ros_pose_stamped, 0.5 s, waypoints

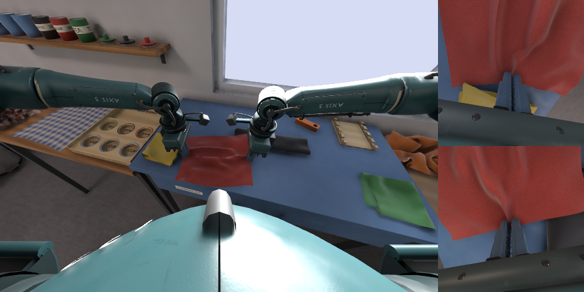R 407 -105 814, 2 8 -100, 100 -9 1, 4. L 422 117 814, 0 -6 -100, -100 10 -1, 2. Base. Head 0 49. Camera 106 0 1210, 66 0 -75, 0 -100 0
right_pose: {position: {x: 0.4070, y: -0.1049, z: 0.8137}, orientation: {x: -0.737, y: -0.675, z: -0.032, w: 0.022}}
right_gripper: {position: 0.0044}
left_pose: {position: {x: 0.4218, y: 0.1172, z: 0.8137}, orientation: {x: 0.671, y: -0.740, z: 0.023, w: 0.021}}
left_gripper: {position: 0.0022}
base: {forward: 0.0000, left: 0.0000, turn_left: 0.000}
head: {pan: 0.002, tilt: 0.851}

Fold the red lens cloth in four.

right_pose: {position: {x: 0.4058, y: -0.1060, z: 0.8136}, orientation: {x: -0.737, y: -0.675, z: -0.030, w: 0.023}}
right_gripper: {position: 0.0065}
left_pose: {position: {x: 0.4208, y: 0.1172, z: 0.8127}, orientation: {x: 0.672, y: -0.740, z: 0.020, w: 0.023}}
left_gripper: {position: 0.0046}
base: {forward: -0.0001, left: -0.0001, turn_left: 0.000}
